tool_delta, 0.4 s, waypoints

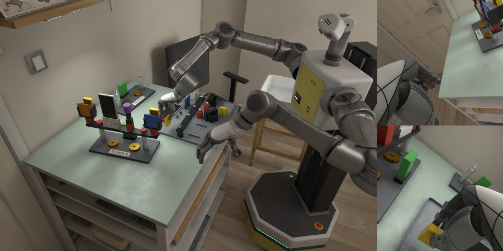R -105 781 1090, 0 100 0, -90 0 43, 9, tips 16 37 134, 25 63 136, 6 63 135, -11 46 60. L 102 640 674, 0 100 0, 99 0 12, 104, tips 9 10 133, 25 -112 135, 6 -113 135, -11 -113 131. Base. Camera 872, 0 61 79, 100 0 0

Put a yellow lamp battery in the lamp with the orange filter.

R365445451499500497491t502523491i498487495m500489495 L501501499500500500500 B500500500
